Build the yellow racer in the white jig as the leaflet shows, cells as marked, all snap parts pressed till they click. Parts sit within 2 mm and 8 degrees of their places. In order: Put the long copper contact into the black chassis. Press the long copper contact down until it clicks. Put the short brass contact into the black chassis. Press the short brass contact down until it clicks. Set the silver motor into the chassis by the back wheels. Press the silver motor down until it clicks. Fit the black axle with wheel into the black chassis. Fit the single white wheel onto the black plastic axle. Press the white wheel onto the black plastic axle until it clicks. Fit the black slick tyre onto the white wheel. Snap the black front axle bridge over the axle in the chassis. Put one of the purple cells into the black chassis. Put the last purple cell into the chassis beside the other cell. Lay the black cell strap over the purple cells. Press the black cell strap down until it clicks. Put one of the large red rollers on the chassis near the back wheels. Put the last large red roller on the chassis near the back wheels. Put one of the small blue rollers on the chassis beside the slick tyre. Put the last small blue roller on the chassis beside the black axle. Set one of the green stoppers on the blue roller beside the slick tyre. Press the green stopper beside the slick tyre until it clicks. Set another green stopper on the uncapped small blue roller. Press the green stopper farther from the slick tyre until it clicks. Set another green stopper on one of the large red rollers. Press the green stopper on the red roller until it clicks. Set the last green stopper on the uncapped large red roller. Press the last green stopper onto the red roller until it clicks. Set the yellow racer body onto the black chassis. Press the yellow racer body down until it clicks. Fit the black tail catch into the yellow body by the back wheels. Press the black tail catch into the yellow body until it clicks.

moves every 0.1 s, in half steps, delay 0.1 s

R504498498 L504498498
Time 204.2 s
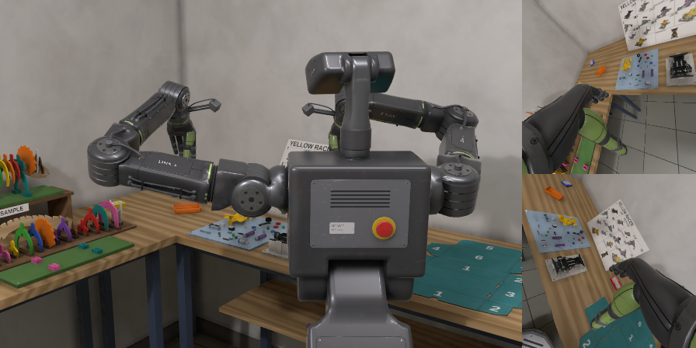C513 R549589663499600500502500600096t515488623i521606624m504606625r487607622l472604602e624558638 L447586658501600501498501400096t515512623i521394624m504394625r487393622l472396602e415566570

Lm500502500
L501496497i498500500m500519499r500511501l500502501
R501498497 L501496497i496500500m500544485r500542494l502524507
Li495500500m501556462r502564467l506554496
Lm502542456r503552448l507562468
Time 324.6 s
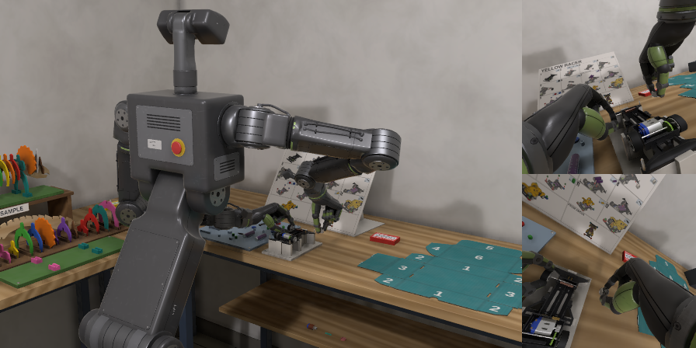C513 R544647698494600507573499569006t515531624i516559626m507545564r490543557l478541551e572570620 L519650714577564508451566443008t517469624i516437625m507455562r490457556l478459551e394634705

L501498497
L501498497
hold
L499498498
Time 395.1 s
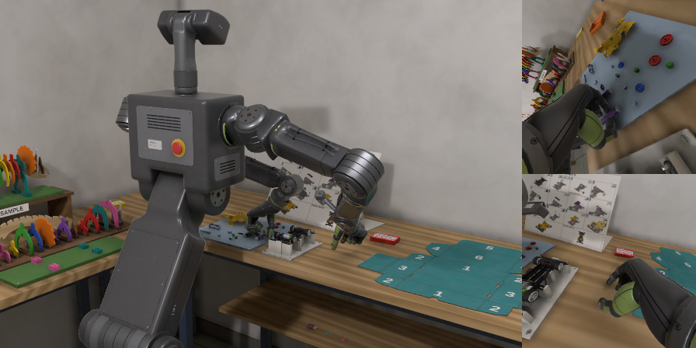C513 R555652676473586544567484573017t515524624i515570625m507544574r490540566l479539560e550574574 L495663717488598483580499440004t517468606i518442608m506457574r490460566l478461560e455595737

Lm500500497
Lt501496499i501505498m500500497r500500497l501500497
Lt500496499m500500497r500500497
Lm500500497l500500498
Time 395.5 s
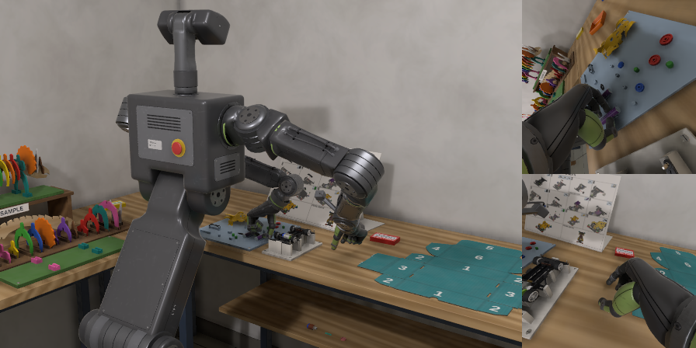C513 R555652676473585544567484573017t515524624i515570625m507544574r490540566l479539560e550574574 L495663717489598483580499440003t518466606i519441608m506457570r490460563l479461557e455595737

Lm500500497r500500497l500500498
hold
L498494501m500500497r500499497l500499498
L500484500500504500500
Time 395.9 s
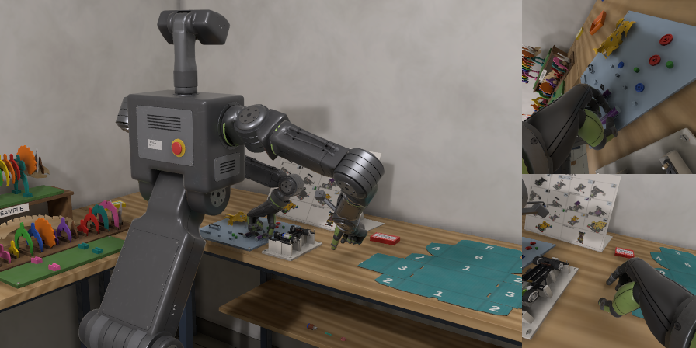C513 R555652676473585544567484573017t515524624i515570625m507544574r490540566l479539560e550574574 L495663717489598483580499440002t518466606i519441608m506457567r490460559l479461554e455595737

L503480496500512500500
L506480495502524499500m500499498r500499499l500499498
L510482493502534499500
L513482491503544501500
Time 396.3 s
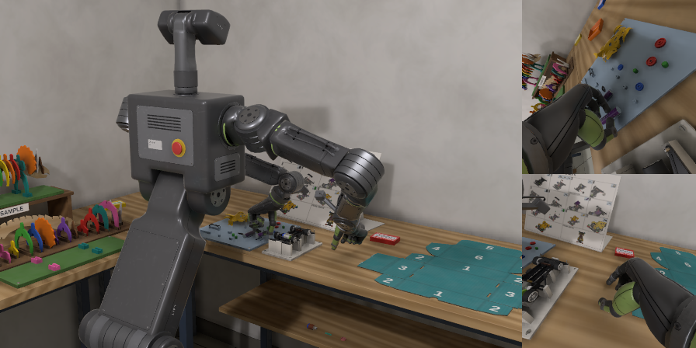C513 R555652676472586544567484573017t515524624i515570625m507544574r490540566l479539560e550574574 L496660717487598485573499432003t518467607i519442608m506456564r490459557l478459552e456593737

L515484490503550501500m500499499r499499499l500499499
L515484490503552501500e513490491
L515484490503552501500e509496491
L516486487504552500500e507498492
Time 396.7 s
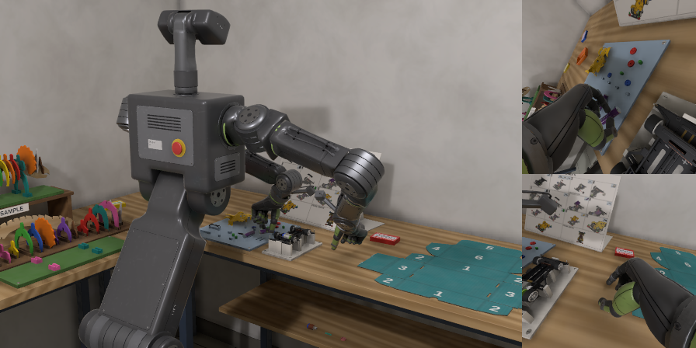C513 R555652676472585544567484573017t515524624i515570625m507544574r490540566l479539560e550574574 L500657715482598493544501410003t518467607i519442608m506455563r490458556l478458551e459590736

L516486487504552500500e504500495
L514486488503552501500e500502500
L513486491503552501500e495504503
L513488491502552499500e491508505
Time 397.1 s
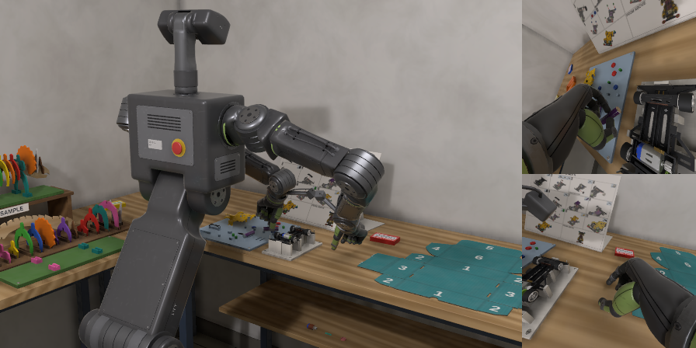C513 R555652676472585544567484573017t515524624i515570625m507544574r490540566l479539560e550574574 L503654713480598503505504400003t518467607i519442608m506455563r490458556l478458551e460589735

L514488488502552499500e488510507
L512490489504552498500e486512507
L512490489504552498500e483512511
L512490489502552499500e480512513
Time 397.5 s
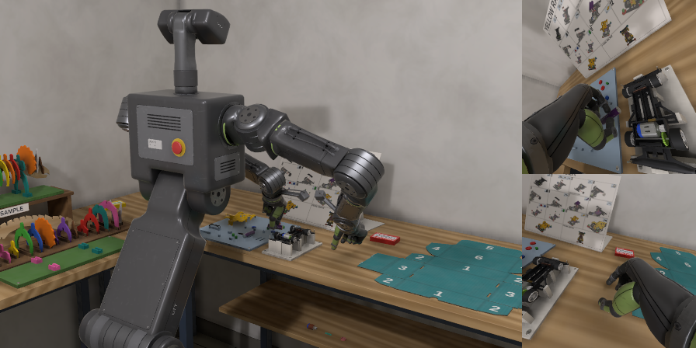C513 R555652676473585544567484573017t515524624i515570625m507544574r490540566l479539560e550574574 L507651711484598513466506406003t518467607i519442608m506455563r490458556l478458551e457591737

L512490489502552499500e474512516
L512492489503552496500e473514517
L512494489503552496500e473506521
L513492491501552497500
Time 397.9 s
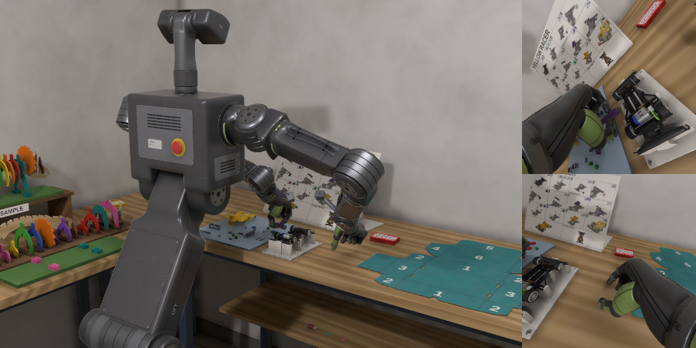C513 R555652676473586544567484573017t515524624i515570625m507544574r490540566l479539560e550574574 L511650708492598520432509428003t518467607i519442608m506455563r490458556l478458551e451594741

L513492491501552497500
L511494492501552497500
L513494491500552496500e485466531
L513494491500552496500e485464531
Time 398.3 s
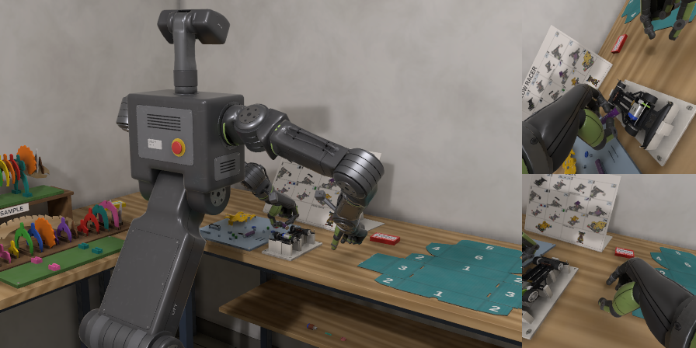C513 R555652676472585544567484573017t515524624i515570625m507544574r490540566l479539560e550574574 L514649706502597523409511460003t518467607i519442608m506455563r490458556l478458551e447590747

L511494492501552497500e483466527
L512496493498552496500e482466525
L514496493498552496500e485462524
L513496491498552496500e490462519
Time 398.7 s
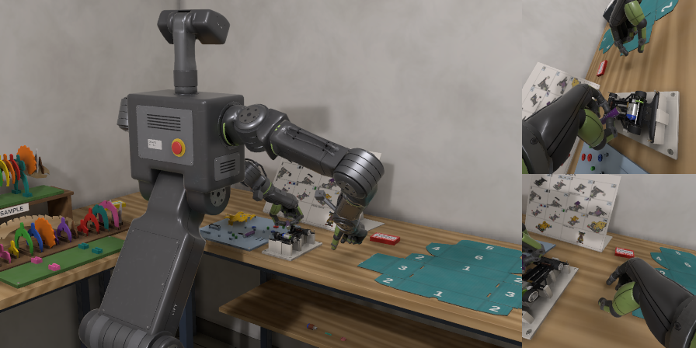C513 R555652676473585544567484573017t515524624i515570625m507544574r490540566l479539560e550574574 L518648704513597520401513499003t518467607i519442608m506455563r490458556l478458551e443582754

L514496493500552496500e496462514
L514496493500552496500e503456510
L513496491498550496500
L511496492498544496500
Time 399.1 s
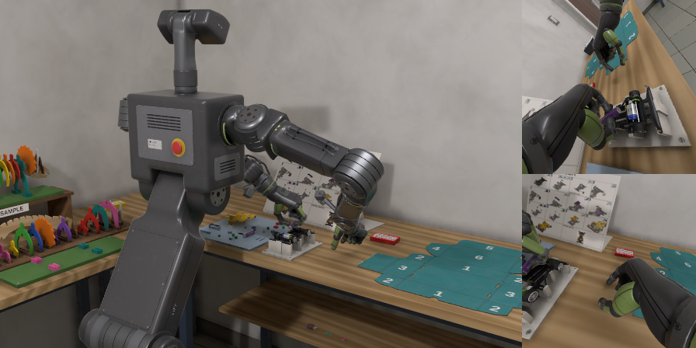C513 R555652676473585544567484573017t515524624i515570625m507544574r490540566l479539560e550574574 L521648702522597513409515538003t518467607i519442608m506455563r490458556l478458551e442573757

L508504494499534498500
L506512495497524499500t501496497r500499500
L503514496497514499500
hold
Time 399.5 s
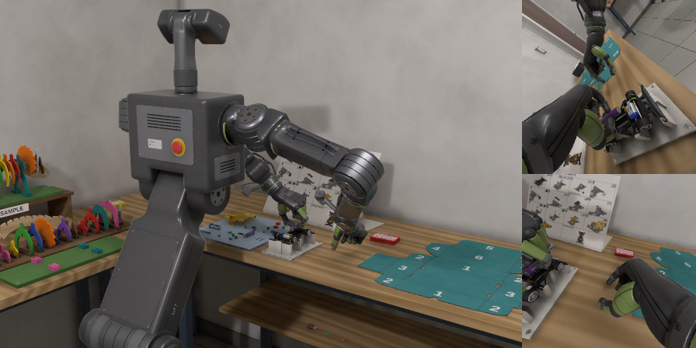C513 R555652676473585544567484573017t515524624i515570625m507544574r490540566l479539560e550574574 L524649701526596506422517560003t518467607i519442608m506455563r490458556l478458551e446566756

L497500499
hold
hold
hold
L497498499498500501500
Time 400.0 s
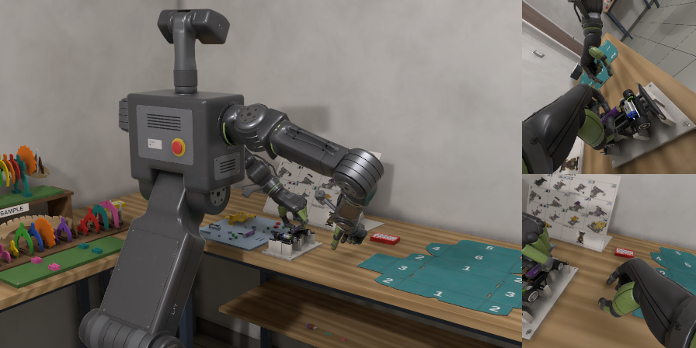C513 R555652676473585544567484573017t515524624i515570625m507544574r490540566l479539560e550574574 L524650700526596505424518562003t518466606i519442608m506455563r490457556l478458551e446567756

L497498499495500503500
L498500501496500505500
L498506501
L497508499
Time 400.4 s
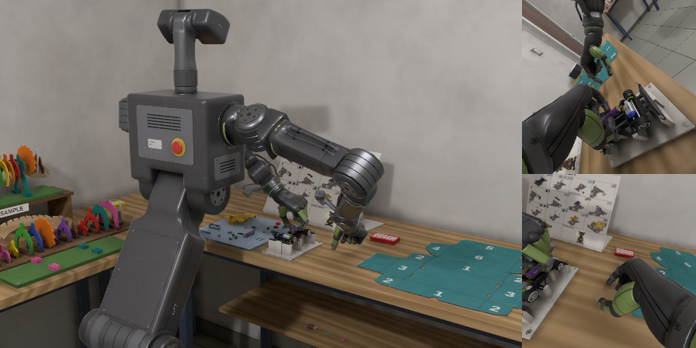C513 R555652676473586544567484573017t515524624i515570625m507544574r490540566l479539560e550574574 L524651700524597503423517562003t518466606i519442608m506455563r490457556l478458551e447565755

L496508497
L497506499
hold
L497500499
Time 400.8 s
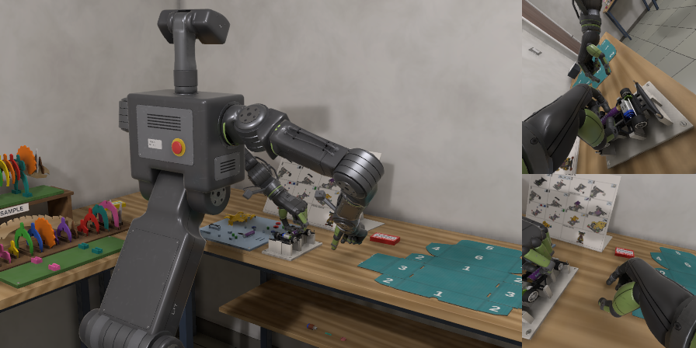C513 R555652676473586544567484573017t515524624i515570625m507544574r490540566l479539560e550574574 L524653700524597502423517562003t518466606i519442608m506455563r490457556l478458551e447567755

L497502499
hold
L497498499
hold
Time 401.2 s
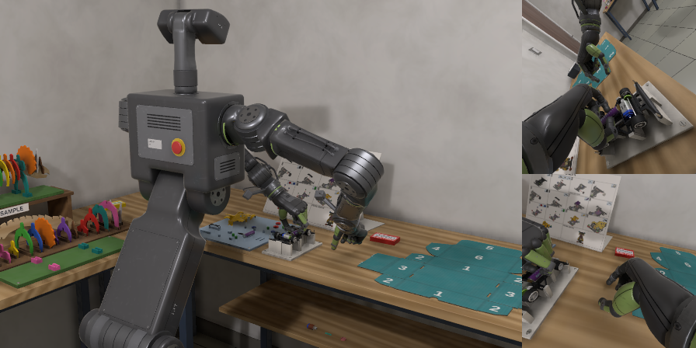C513 R555652676473586544567484573017t515524624i515570625m507544574r490540566l479539560e550574574 L524653700524597503423517562003t518466606i519442608m506455563r490457556l478458551e447567755

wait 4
L498496501t499497498i500504498
L498494501t500499500i500501500
L497488499t500501500i500499500
L494484501t500504500i500496500
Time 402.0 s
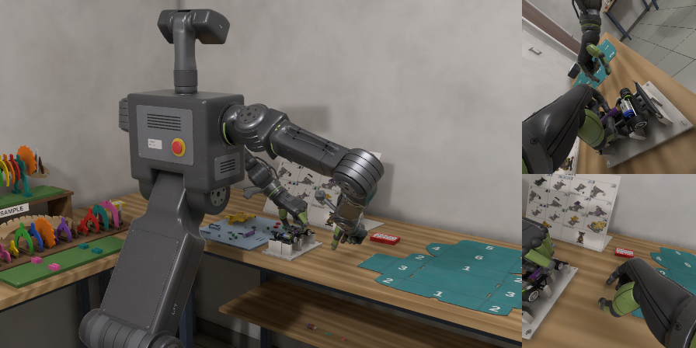C513 R555652676473585544567484573017t515524624i515570625m507544574r490540566l479539560e550574574 L524653700524597502423517562003t518466606i518442608m506455563r490457556l478458551e447567755

L477484512499500503500t500506500i499493500m500500501
L456490528499500507500t500504500m500501505r500502504l500501501
L432502543497500511500i499497499m500501506r500501504l501502505
L416514551497500515500m500500506r500502507l501503505
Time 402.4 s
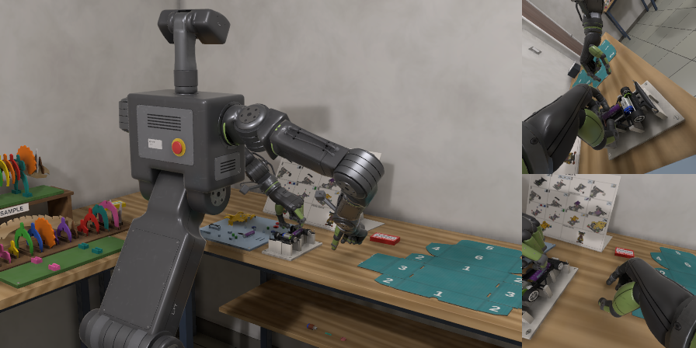C513 R555652676472585544567484573017t515524624i515570625m507544574r490540566l479539560e550574574 L519650703521598502423515562011t518471606i518436608m506455564r490458557l478458551e444562758

L410518556498498517500m500500506l501502506
L410518556498498517500t499500500m500501505r500501505
L412518555497500515500m500500502r500500502l500499503
L417518553499500514500m500500502r500500502l500500502
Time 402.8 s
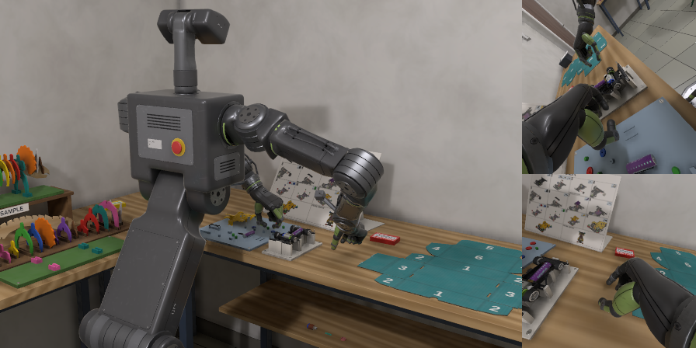C513 R555652677473585544567484573017t515524624i515570625m507544574r490540566l479539560e550574574 L500654715510600500421508560011t518471606i517435608m506456572r490460564l479461557e434555763

L435520539499500512500
L457522525500500509500
L480514513
hold
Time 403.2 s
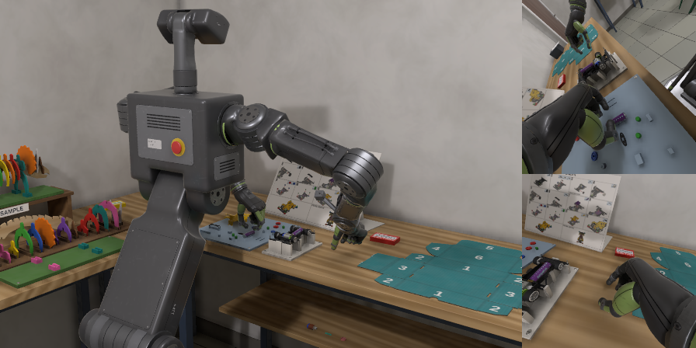C513 R555652676473586544567484573017t515524624i515570625m507544574r490540566l479539560e550574574 L486659724501600499420502560011t517471606i517435608m506456574r490460566l478461559e428552765

L497498499
hold
hold
hold
